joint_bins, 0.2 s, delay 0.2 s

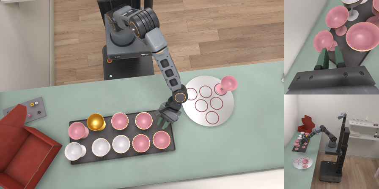R joints -27 39 88 118 -47 122, 631 158 159, 60 -42 -68, -71 -66 -22, 21. Torso joints 472. Base. Camera 741 38 1165, -26 3 -96, 11 99 0

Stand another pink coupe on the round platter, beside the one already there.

129 128 128 128 129 128 56 128 128 128 128
